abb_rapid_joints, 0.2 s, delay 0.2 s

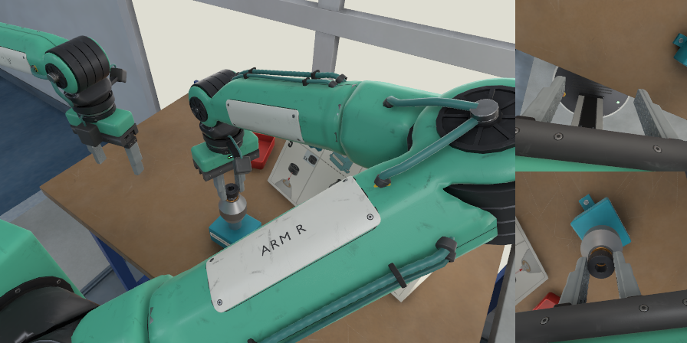R joints -46 133 53 127 112 -72 -168, 448 -218 986, 1 0 -100, -81 58 -1, 29. L joints 104 21 -85 119 -73 93 -82, 407 7 1023, 0 0 -100, 0 -100 0, 82. Torso joints 552. Base. Camera 47 -446 1480, 66 28 -70, 37 -93 -2
T_ROB_R: MoveAbsJ [-45.7,132.8,52.6,126.7,111.6,-72.2,-167.7], vmax, fine, tool0;
T_ROB_R: g_MoveTo 28.8;
T_ROB_L: MoveAbsJ [104.4,21.1,-84.6,118.5,-73.2,92.9,-81.5], vmax, fine, tool0;
T_ROB_L: g_MoveTo 82.1;
Set_torso [552.1];
Set_base [0.0,0.0,0.0];

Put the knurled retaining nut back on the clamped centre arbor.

T_ROB_R: MoveAbsJ [-45.5,133.1,52.1,126.7,111.7,-71.7,-162.1], vmax, fine, tool0;
T_ROB_R: g_MoveTo 18.9;
Set_base [0.0,0.1,0.0];
